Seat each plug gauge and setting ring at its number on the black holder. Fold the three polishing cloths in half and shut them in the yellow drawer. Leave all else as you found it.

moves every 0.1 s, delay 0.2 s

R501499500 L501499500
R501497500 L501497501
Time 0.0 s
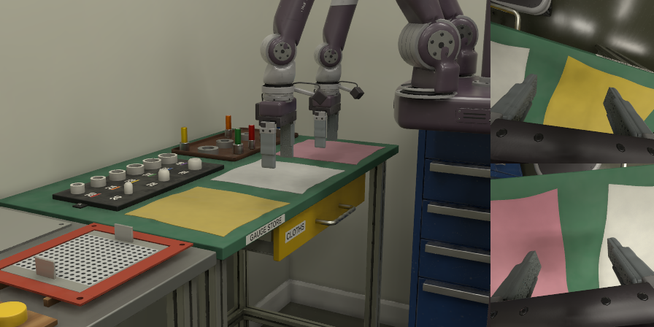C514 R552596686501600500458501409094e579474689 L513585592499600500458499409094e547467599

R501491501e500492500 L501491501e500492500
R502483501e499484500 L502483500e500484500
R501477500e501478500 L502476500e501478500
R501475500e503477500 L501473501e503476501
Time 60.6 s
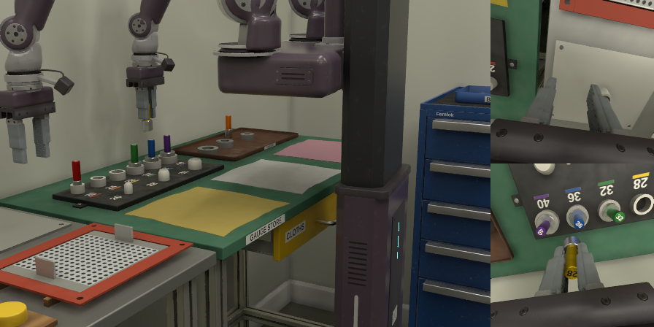C514 R433575669500600501449501414018e474461663 L395573555500600500448500414044e434459561

R486500463
R486499463
R487499464
R488501466
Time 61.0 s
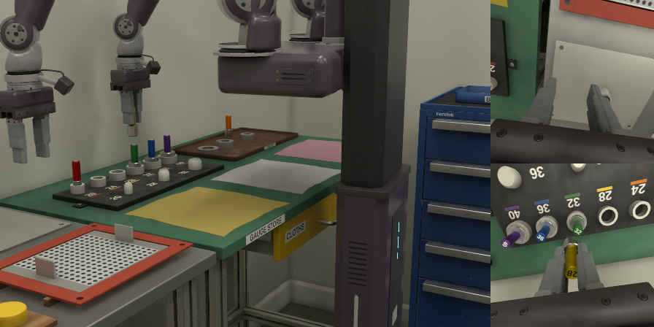C514 R426575652500600501449501414018e471464653 L395573555500600500448500414044e434459561

R489508471
R492516477499500500500
R495522487
R499524496499500501500
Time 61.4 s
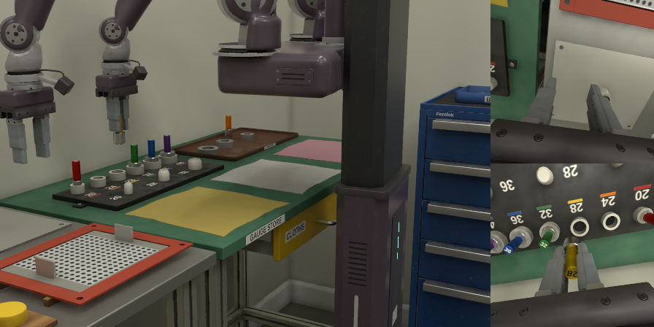C514 R421579639501600501449501414018e468471646 L395573555500600500448500414044e434459561

R501521500
R502517501
R501511501
R501506501
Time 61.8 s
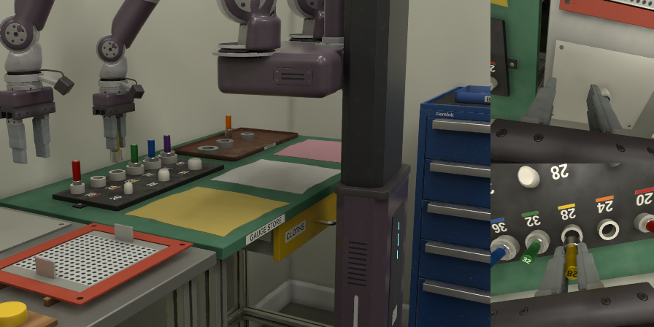C514 R420589638500600500449500414018e466479645 L395573555500600500448500414044e434459561

hold
hold
hold
R502500500
R502503500
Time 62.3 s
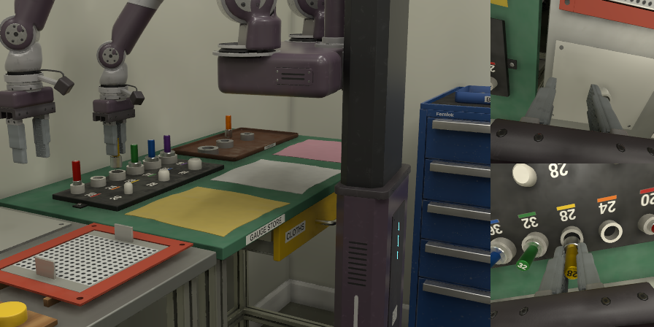C514 R420591638500600500449500414018e465480645 L395573555500600500448500414044e434459561

R502504501
R501504501
R501504500
R501504500
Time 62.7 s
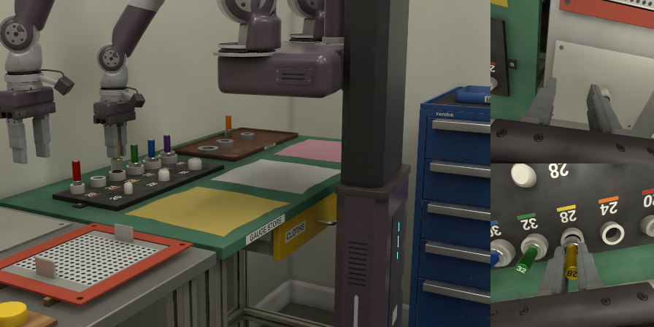C514 R420593638500600500449500414018e465482645 L395573555500600500448500414044e434459561

R501503501
R501503501
R501503500
R501504500
